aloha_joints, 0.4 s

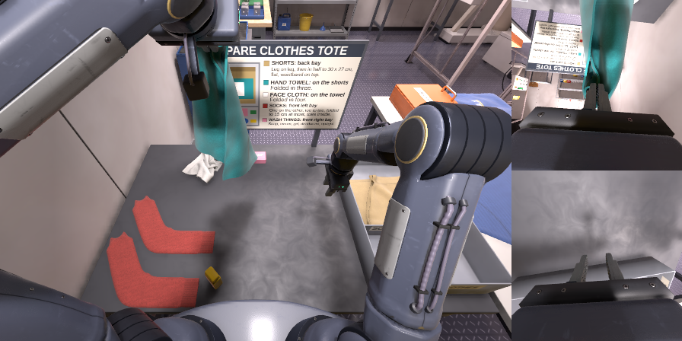R joints -17 38 -29 97 -3 39 86, 517 -248 162, 14 0 -99, 99 -1 14, 33. L joints -30 7 24 77 -57 75 48, 465 78 638, 82 1 -57, -1 100 0, 3. Torso joints 574. Base. Head 0 49. Camera 51 0 785, 66 0 -75, 0 -100 0
[-0.516, 0.119, 0.426, 1.344, -0.989, 1.306, 0.831, 0.03, -0.303, 0.656, -0.503, 1.695, -0.050, 0.677, 1.507, 0.30, 0.574, 0.000, 0.000, 0.000, 0.001, 0.850]

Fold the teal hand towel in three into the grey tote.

[-0.508, 0.134, 0.419, 1.327, -0.991, 1.296, 0.819, 0.01, -0.304, 0.655, -0.503, 1.696, -0.051, 0.677, 1.508, 0.30, 0.574, -0.007, -0.001, 0.000, 0.002, 0.848]
